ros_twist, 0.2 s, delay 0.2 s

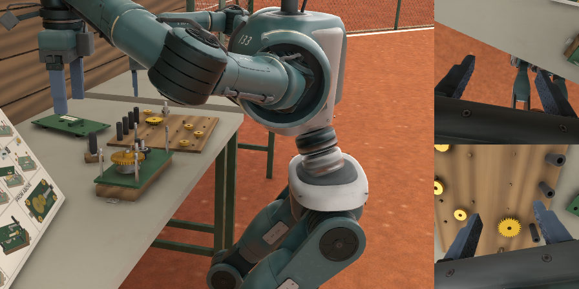R 412 -361 151, -1 0 -100, 98 22 -1, 68. L 416 322 317, 0 0 -100, 0 -100 0, 80. Base. Camera 118 1154 559, 5 -93 -35, -100 -6 2

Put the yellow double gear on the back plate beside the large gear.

right_twist: {linear: {x: 0.006, y: -0.173, z: -0.100}, angular: {x: -0.01, y: 0.04, z: 0.18}}
right_gripper: {position: 0.068}
left_twist: {linear: {x: 0.000, y: 0.000, z: 0.000}, angular: {x: 0.00, y: 0.00, z: 0.00}}
left_gripper: {position: 0.080}
cmd_vel: {linear: {x: 0.000, y: 0.000}, angular: {z: 0.00}}
